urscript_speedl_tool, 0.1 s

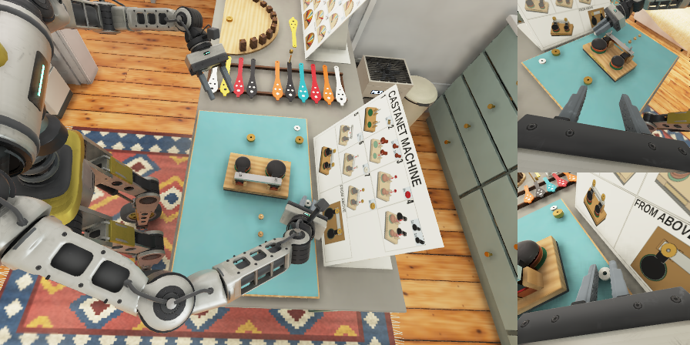R 205 717 292, 34 57 74, 91 -1 -42, 19. L -61 595 583, 45 57 -68, -83 0 -55, 54. Base. Camera 745, 7 88 47, 100 -8 0

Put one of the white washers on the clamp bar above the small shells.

speedl(in_tool([0.081, 0.001, -0.058, 0.00, 0.00, 0.00]), a=5) # right
rq_move(224) # right
speedl(in_tool([0.000, 0.000, 0.000, 0.00, 0.00, 0.00]), a=5) # left
rq_move(130) # left
set_base([0.000, 0.000, 0.00])
